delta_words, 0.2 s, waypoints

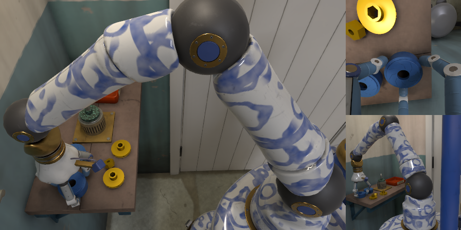R -236 612 277, 0 100 0, -61 0 -79, 63, tips 0 -39 146, 34 19 147, -35 20 146. Base. Camera 632, 0 78 62, 100 -1 0

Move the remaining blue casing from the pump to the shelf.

R right 1 up 3 away 1 tipaway 0 open 2t500498500i500501500m499501500 B500500500
